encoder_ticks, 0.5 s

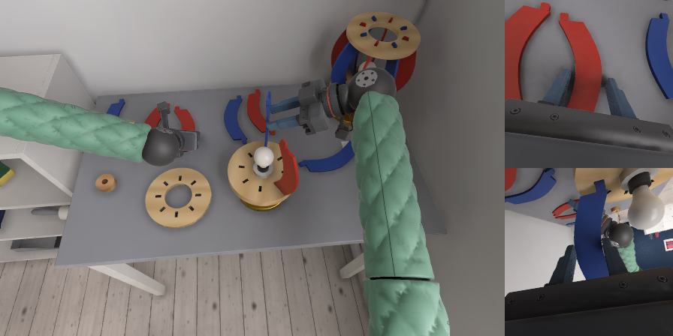R joints 40 0 -35 63 81 -89 -81, 811 189 194, -37 78 -50, -90 -43 1, 40. L joints 48 55 -91 96 5 -60 -73, 748 439 16, 63 32 -71, 46 -89 0, 54. Torso joints 887. Base. Camera 425 -6 697, 42 28 -86, 55 -84 0
2503,2046,1655,2760,2968,1038,1121,40,2589,2679,1012,3144,2105,1365,1215,54,887,0,0,2048

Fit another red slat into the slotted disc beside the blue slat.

2502,2044,1654,2751,2967,1041,1113,34,2589,2679,1012,3144,2106,1365,1215,54,887,0,0,2048
